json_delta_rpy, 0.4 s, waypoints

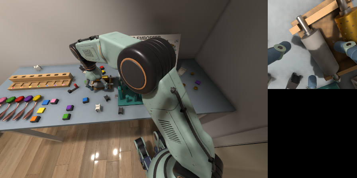R 513 274 41, 0 0 -100, 25 -97 0, 85, tips 0 -51 147, 44 26 147, -44 25 146. Base. Camera 77 185 507, 57 -20 -80, -34 -94 0

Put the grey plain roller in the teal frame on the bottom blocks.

{"arm": {"position": {"x": 0.0, "y": -0.1, "z": -8.1}, "rotation": {"roll": -0.2, "pitch": 0.4, "yaw": -0.4}, "grip": 0.59, "thumb": {"thumb_x": 0.0, "thumb_y": 2.4, "thumb_z": 0.0}, "index": {"index_x": -1.9, "index_y": -1.4, "index_z": 0.0}, "middle": {"middle_x": 1.9, "middle_y": -0.9, "middle_z": 0.0}}, "base": {"forward": -0.4, "left": 0.1, "turn_left": 0.0}}
